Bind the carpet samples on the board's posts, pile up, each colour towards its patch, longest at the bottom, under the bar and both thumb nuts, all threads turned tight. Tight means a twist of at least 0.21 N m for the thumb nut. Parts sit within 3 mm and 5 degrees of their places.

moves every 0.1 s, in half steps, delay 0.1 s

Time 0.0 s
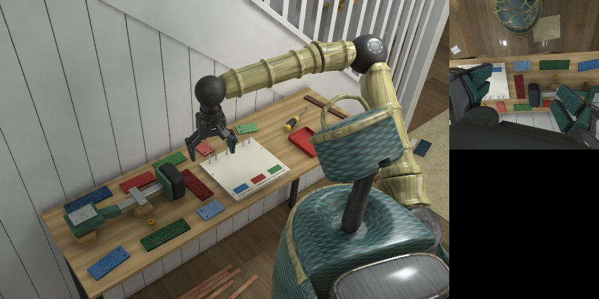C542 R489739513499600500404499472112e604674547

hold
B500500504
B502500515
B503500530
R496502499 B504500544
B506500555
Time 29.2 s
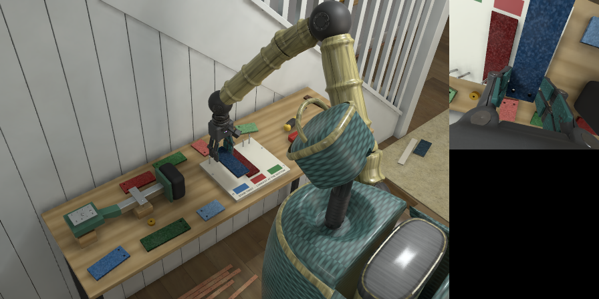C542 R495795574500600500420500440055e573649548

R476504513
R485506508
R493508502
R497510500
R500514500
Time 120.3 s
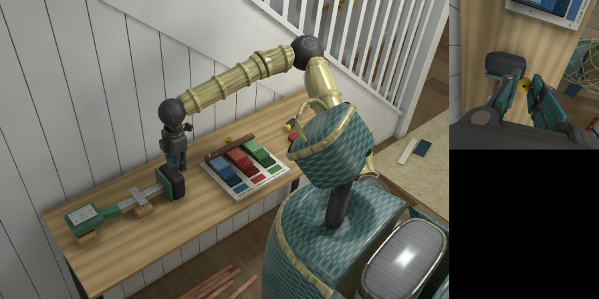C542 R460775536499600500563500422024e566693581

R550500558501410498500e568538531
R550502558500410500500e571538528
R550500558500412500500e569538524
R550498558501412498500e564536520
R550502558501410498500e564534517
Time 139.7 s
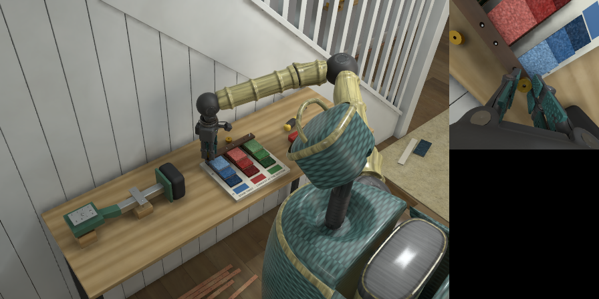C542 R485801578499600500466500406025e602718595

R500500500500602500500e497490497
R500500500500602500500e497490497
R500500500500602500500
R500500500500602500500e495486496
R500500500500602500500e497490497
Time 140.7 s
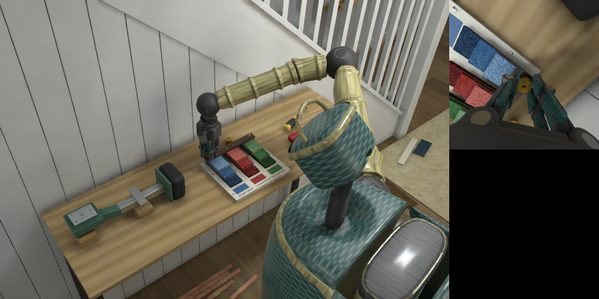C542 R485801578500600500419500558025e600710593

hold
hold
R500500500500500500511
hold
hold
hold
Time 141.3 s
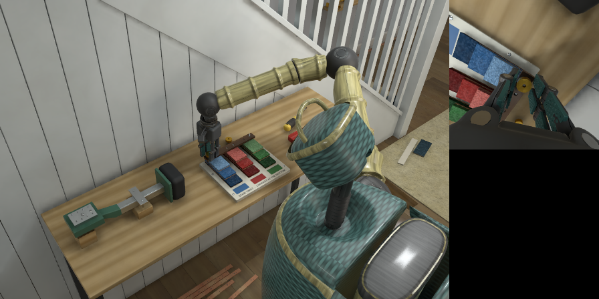C542 R485801579500600500421500562036e600711593

R500498497500476500500
R500498497500436500500e500510503
R498500499500408500500
R500500500500400500500e503518505
R500498500500400500500
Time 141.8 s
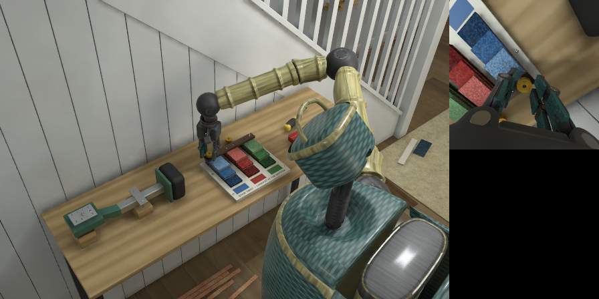C542 R485801578500600500403500526036e600712593

R498500499500398500500e502516504
R498500499500398500500
R500500500500398500500e502516504
R498498499500398500500
R500500497500398500500e502516504
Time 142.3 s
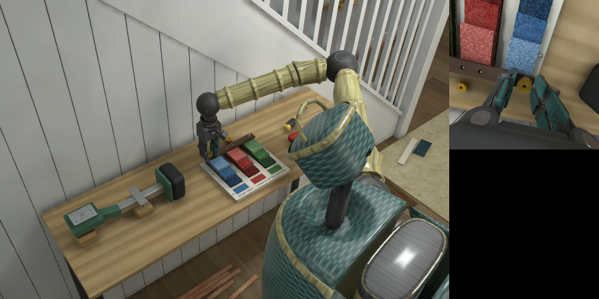C542 R485801579500600500423500436036e601716594

R500500497500398500500
R500500500500400500500e500514503
R500498500500400500500
R500500500500398500500e500514503
R498498499500398500500
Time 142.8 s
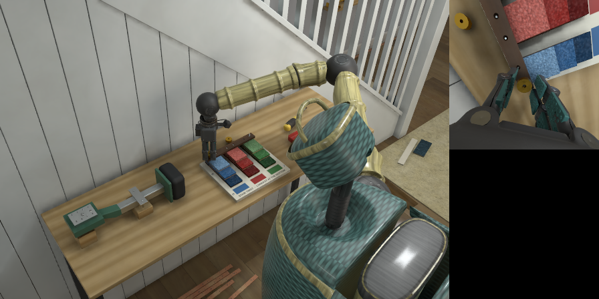C542 R485801579500600500507500400036e602719595

R500500497500398500500e500514503
R501500498500398500500
R500500500500398500500e503512503
R498498499499398502500
R498500499500400500500e503512503
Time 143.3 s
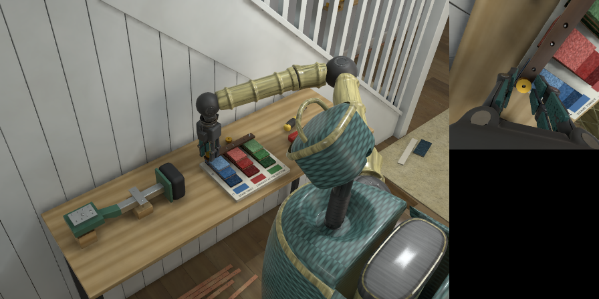C542 R485801578500600500586500448036e602722596

R500500500500400500500
R500500500500398500500e503512503
R498498499500398500500
R500500497500398500500e503512503
R498500499500398500500
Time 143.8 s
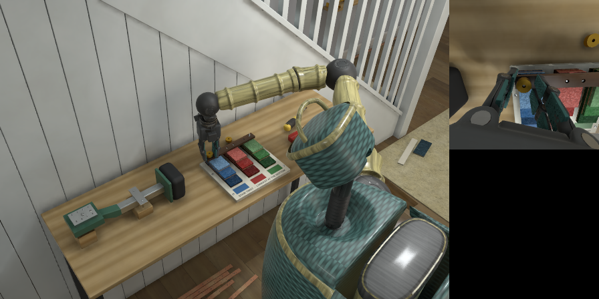C542 R485801579500600500592500539036e602725596

R500500500500398500500e506510502
R500498500500408500500
R500500497500446500500
R498500499500482500500
hold
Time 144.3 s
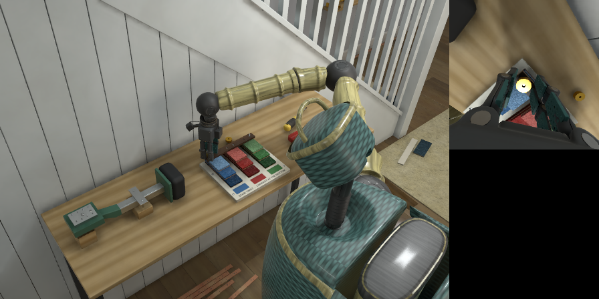C542 R485801578500600500535500594036e603726596

hold
R501500498500500500464
hold
hold
hold
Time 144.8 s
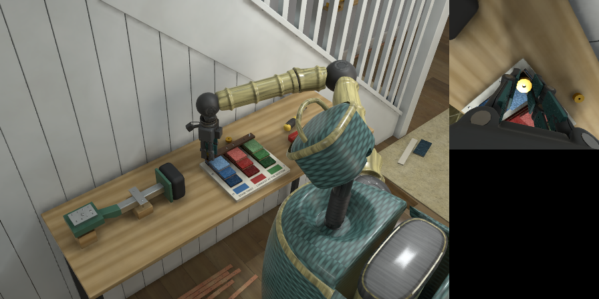C542 R485801578500600500534500594025e603726596

R500498500500510500500
R498498499500546500500e500500500
R498498499500584500500
R500498500500600500500e498494499
R500498500500602500500
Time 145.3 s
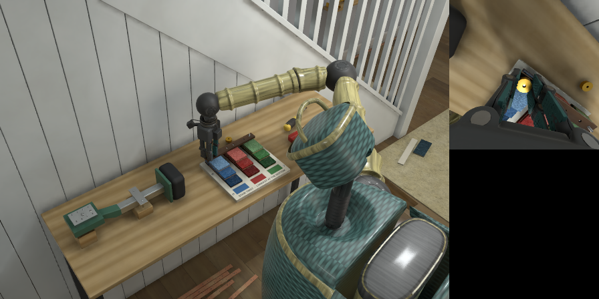C542 R485801578500600500563500578025e603726596

R500498500500602500500e498494499
R500498500500600500500
R500498500500600500500e498494499
R500500500500602500500
R500500500500602500500e501492498
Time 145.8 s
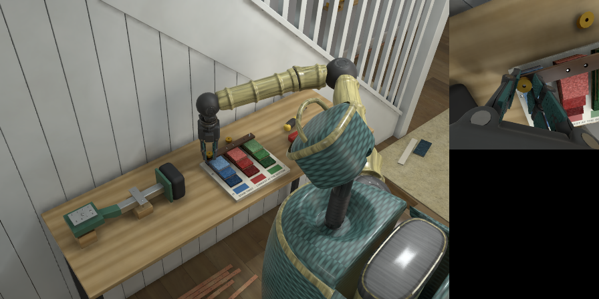C542 R485801578500600500600500495025e602724596

R500500500501602498500
R500500500501602498500e494490498
R500500500500602500500
R500500500500602500500e501492498
R500500500500602500500
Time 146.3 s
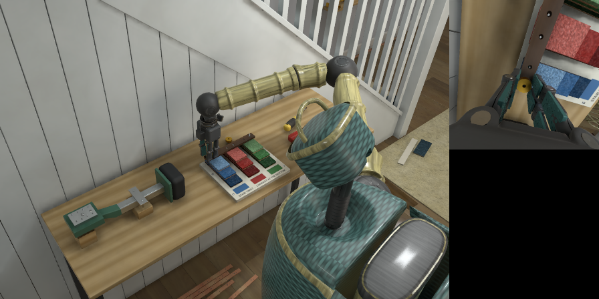C542 R485801578500600500554500416025e602721595

R500500500500602500500e497490497
R500500500500602500500e497490497
R500500500500602500500e497492497
R500500500500602500500
R500500500500602500500e497488497
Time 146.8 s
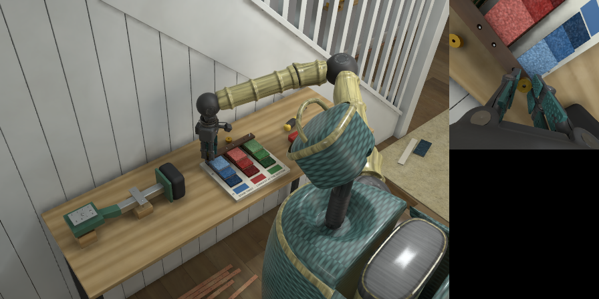C542 R485801578500600500462500407025e602718595

R500500500500602500500
R500500500500602500500e497490497
R500500500500602500500
R500500500500602500500e495488496
R500500500500600500500
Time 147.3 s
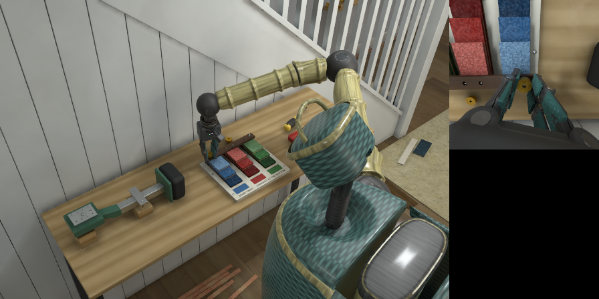C542 R485801578500600500403500477025e601714594

R500500500500602500500e495488496
R500500500500600500500
R500500500500572500500e497492497
hold
R500500500500506500500
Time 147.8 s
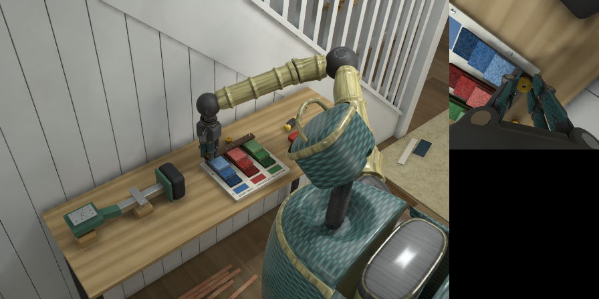C542 R485801578500600500419500559025e600711593

hold
R500500500500500500511
hold
hold
hold
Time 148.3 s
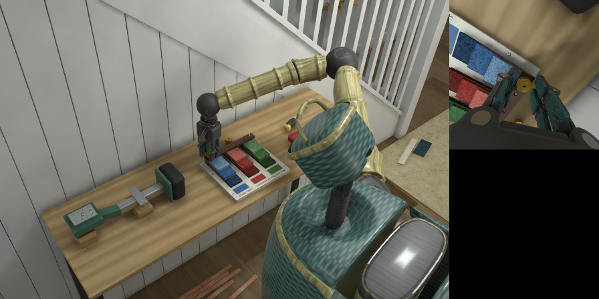C542 R485801579500600500421500562036e600711593

hold
R498498499500470500500
R498498499500428500500e500510503
R500500497500404500500
R501500498500400500500e506518505
R500500500500398500500
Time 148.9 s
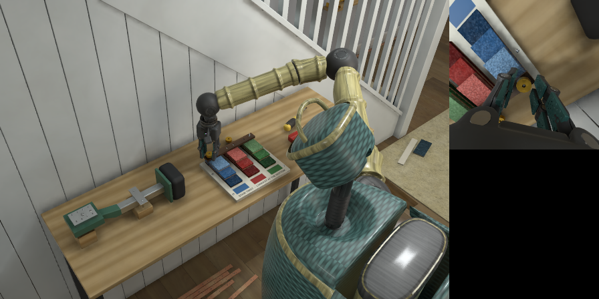C542 R485801578500600500402500522036e600712593

R500500500500398500500e502516504
R498498499500398500500e502516504
R498500499500398500500
R498500499500398500500e500512503
R498500499500400500500e502516504
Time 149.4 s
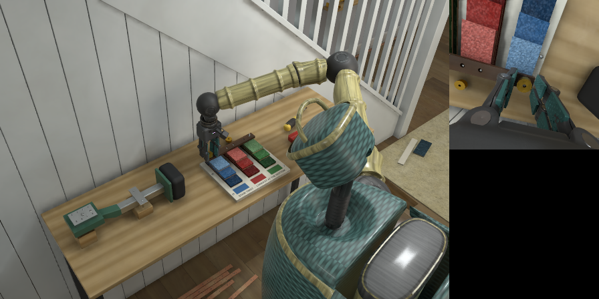C542 R485801579500600500426500433036e601716594

R501500498500400500500
R501498498500398500500e503512503
R500500497500398500500
R498500499500398500500e500514503
R499498502502398501500
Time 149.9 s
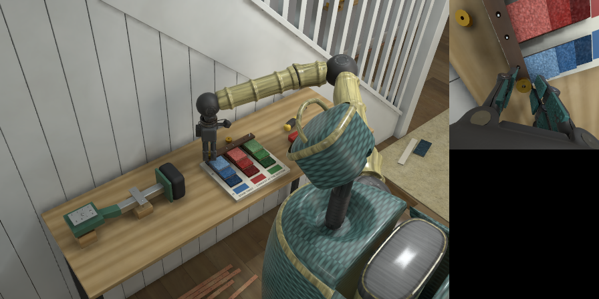C542 R485801578500600500511500401036e602720595

R500500500500398500500e500512503
R501500498500398500500
R498500499500400500500e503512503
R498498499500400500500
R500500500500398500500e503512503
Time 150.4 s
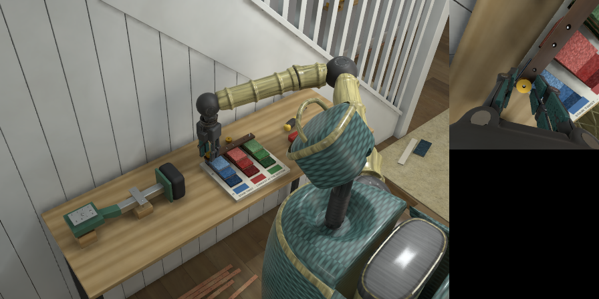C542 R485801578500600500587500451036e602722596

R500498500500398500500
R500500497500398500500e503512503
R500500497500398500500
R500502500500398500500e503512503
R500498500500398500500
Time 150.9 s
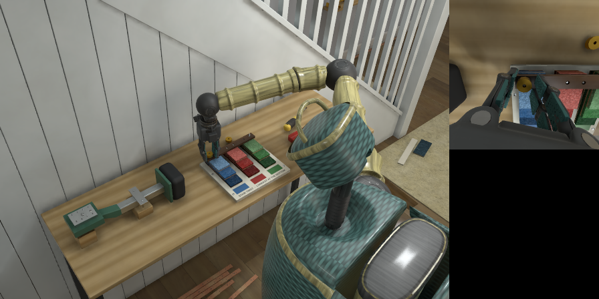C542 R485801578500600500590500543036e602725596

R498498499500398500500e499510502
R498498499500414500500
R498500499500454500500
hold
hold
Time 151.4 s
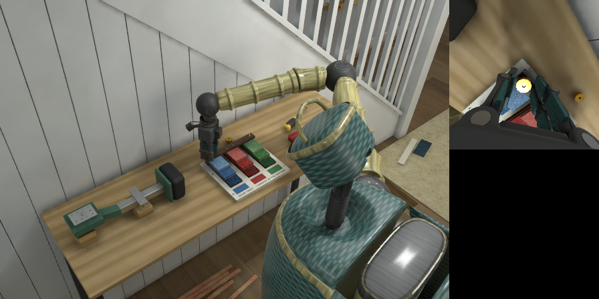C542 R485801579500600500535500594036e603727596

R500500500500500500464
hold
hold
R500500500
R500500500500504500500
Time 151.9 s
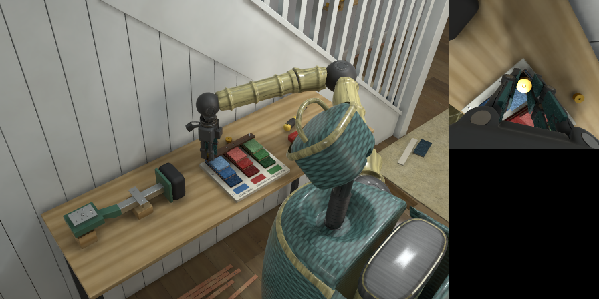C542 R485801578500600500534500594025e603727596

R500500500500534500500e500502500
R500500500500574500500
R500500500500596500500e498494499
R500500500500600500500
R500500500500600500500e498494499
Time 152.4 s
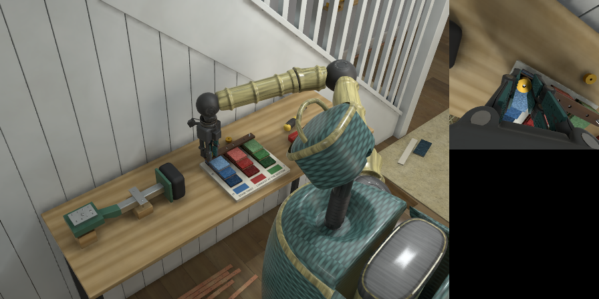C542 R485801578500600500572500569025e603726596

R500500500500602500500
R500500500500602500500e498492499
R500500500500602500500
R500500500500600500500e498494499
R500500500500600500500
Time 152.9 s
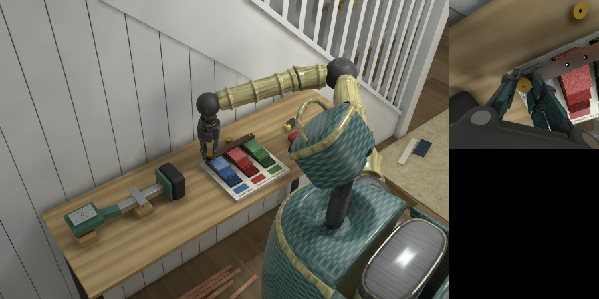C542 R485801578500600500598500482025e602723596

R500500500500602500500e497490497
R500500500500602500500e497492497
R500500500500600500500
R500500500500600500500e494492498
R500500500500602500500
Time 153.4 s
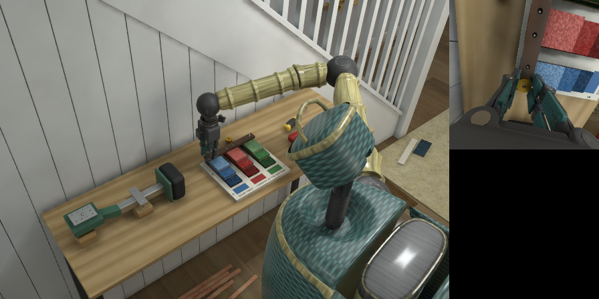C542 R485801578500600500543500410025e602720595

R500500500500602500500e494492498
R500500500500602500500
R500500500500602500500e497490497
R500500500498600499500
R500500500498600499500e494490498
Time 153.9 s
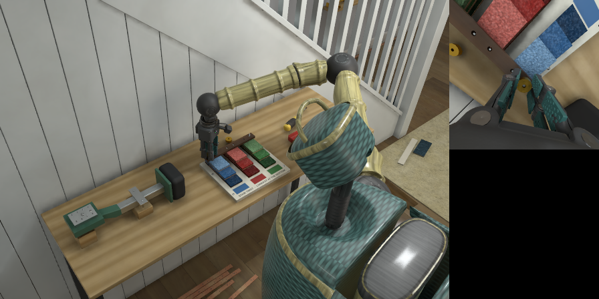C542 R485801578499600500452500412024e602718595

R500500500500602500500e497490497
R500500500500602500500
R500500500500600500500e495488496
R500500500500600500500
R500500500500602500500e495488496
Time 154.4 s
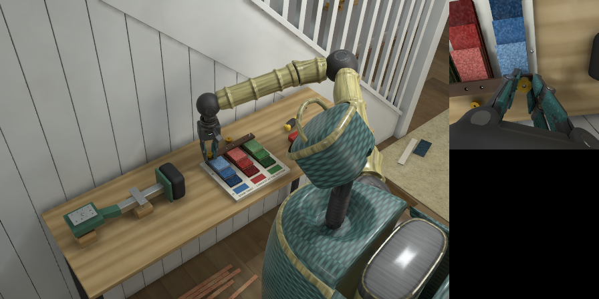C542 R485801578500600500401500487024e601714594

R500500500500602500500
R500500500500602500500e495488496
R500500500500578500500
R500500500500538500500
hold
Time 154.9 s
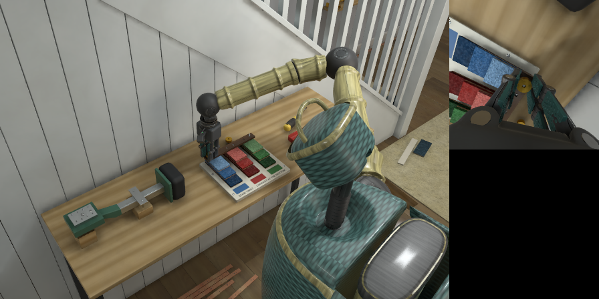C542 R485801578500600500427500568024e600711593

hold
R500500500500502500511
hold
hold
hold
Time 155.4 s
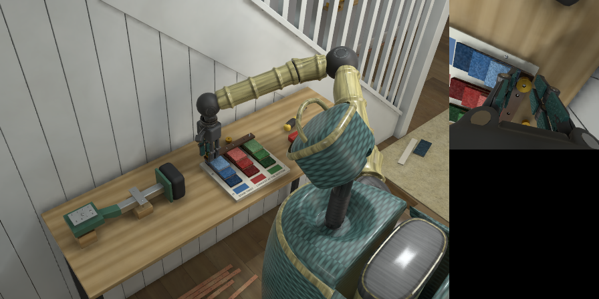C542 R485801579500600500431500572036e600710593

R500500497501492498500
R498500499501458498500e500510503
R498500499500420500500
R500500500498402499500e506516505
R500498500500398500500
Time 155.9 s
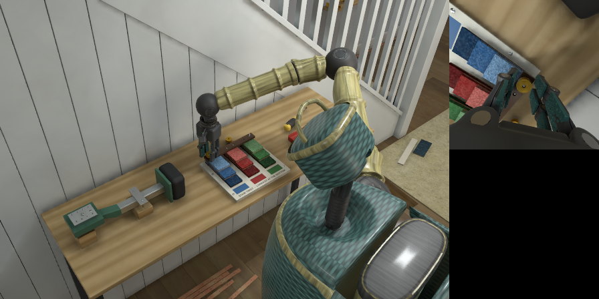C542 R485801578500600500412500548036e600712593

R498500499500398500500e506516505
R500498497500398500500
R500500500500400500500e502516504
R500500500500400500500
R498500499500398500500e502516504
